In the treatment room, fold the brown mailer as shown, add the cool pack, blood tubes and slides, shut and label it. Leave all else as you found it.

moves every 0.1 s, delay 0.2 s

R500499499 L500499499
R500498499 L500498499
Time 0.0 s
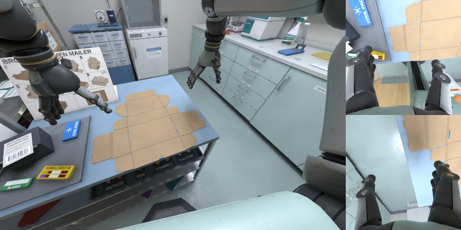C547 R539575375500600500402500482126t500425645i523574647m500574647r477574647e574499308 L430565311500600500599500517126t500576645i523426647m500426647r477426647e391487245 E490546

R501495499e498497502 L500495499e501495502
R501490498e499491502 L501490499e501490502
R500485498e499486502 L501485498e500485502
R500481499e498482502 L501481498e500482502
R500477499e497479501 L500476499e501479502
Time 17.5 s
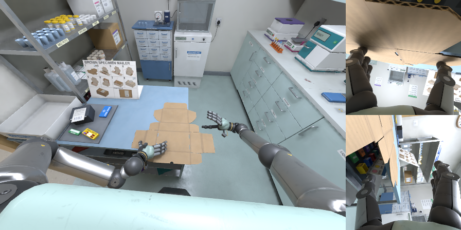C552 R558665364403496525504400499126t500425645i523574647m500574647r477574647e596609282 L471672324521564574402511518126t500586639i523418641m500419642r477419642e385598283 E505552

hold
Li500499499
Lt500498501
Li500499500
R499497498
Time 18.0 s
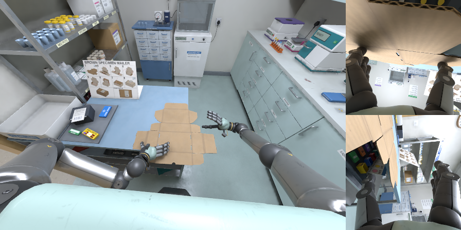C552 R558665364403497525503400499126t500425645i523574647m500574647r477574647e596609283 L473673323521564574402511518126t500587638i523417641m500416641r477416641e387601284 E505552

hold
hold
hold
hold
L502503496500501501500
L509503492500503501500
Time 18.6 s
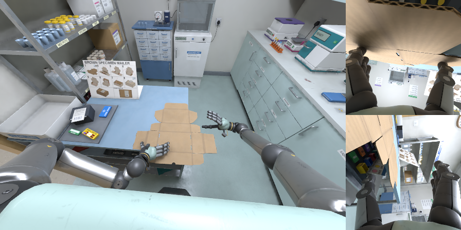C552 R558664364403497525503400499126t500425645i523574647m500574647r477574647e597609282 L473673323521564574402511518126t500587638i523417641m500416641r477416641e387601284 E505552

L515503489500504500500
R500499498 L513503490500504500500e505508497
L506503494
hold
hold
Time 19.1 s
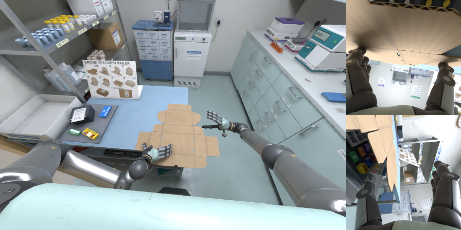C552 R558664364403497525503400499126t500425645i523574647m500574647r477574647e597609282 L477673320524564573403511522126t500588637i523416641m500416641r477416641e389604283 E505552

R484498499 L500506498
R469497500 L500509498
R464497500 L500510497
R464498501
R465497502500500500500
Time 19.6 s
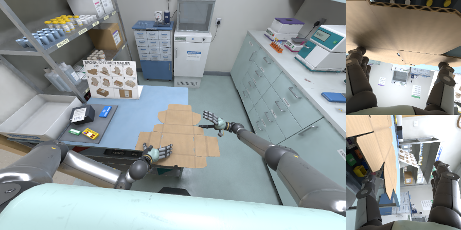C552 R550664364403496525503400499126t500425645i523574647m500574647r477574647e600609281 L477673321524564573403511522126t500589637i523416640m500416641r477416641e389604284 E505552

R468494502
R481487502500498501500
R492480501500497502500 Lt500495503
R498476499500496502500
R500474498501495503500
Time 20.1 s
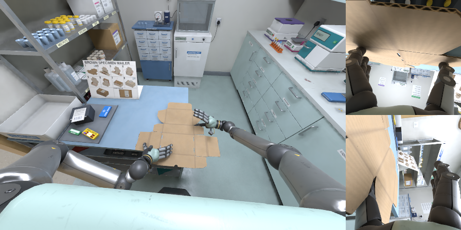C552 R536660365403496523504400499126t500423644i523574647m500574647r477574647e601607281 L477673321524564573403511522126t500589637i523416640m500416641r477416641e389604283 E505552

R501470494501493504500t500503501
R502468490501491505500
R502469484501491506500t500504502
R502472480501491507500t500505503
R501477474500493506500 Li500501501
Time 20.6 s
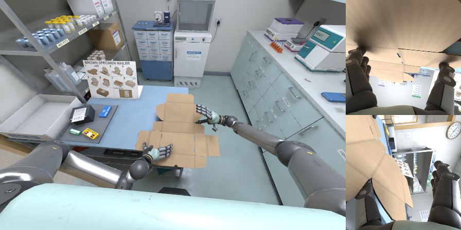C552 R536647362401490513510400499126t500422643i523574647m500574647r477574647e607602282 L477672321523564573403509522126t500590636i523416640m500416641r477416641e390605284 E505552

R499481470500496504500t500507503 Lt500494504m500501500r500501500
R496486466500497501500
R495492464499497499500t500507503
R496498464499498498500 Lt500495502
R496505465499498498500 Lt500496502m500499500r500499500
